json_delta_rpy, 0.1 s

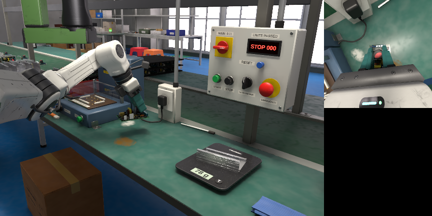R 489 709 103, 39 24 -89, 52 -85 0, 26. Camera 576 -238 415, 0 95 -32, 100 1 1

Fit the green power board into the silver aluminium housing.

{"arm": {"position": {"x": 19.1, "y": -20.9, "z": 1.0}, "rotation": {"roll": -0.1, "pitch": 0.3, "yaw": -8.2}, "grip": 0.01}}
